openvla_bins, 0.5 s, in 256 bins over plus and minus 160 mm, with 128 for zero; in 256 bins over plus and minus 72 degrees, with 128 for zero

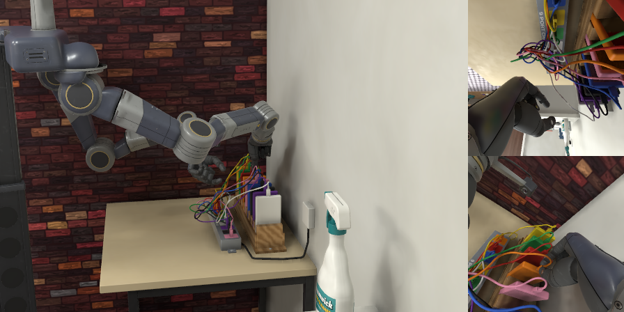R 65 39 1981, 0 94 35, -5 -34 94, 0, tips 14 41 123, 17 56 126, 7 45 63, -10 43 56, -22 42 51. L -41 55 1864, 62 21 -76, 31 -95 -2, 9, tips 15 -29 124, 15 -64 125, 6 -43 74, -10 -40 66, -22 -39 60. Base. Camera 739, -1 -97 -26

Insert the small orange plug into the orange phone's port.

128 128 128 128 133 129 0 128 129 128 129 127 127 128 128 128 128 128 128 128 128 128 128 128 128 128 128 128 25 128 128 128 128 128 128 128 128 128 128 128 128 128 128 128 128 128 128
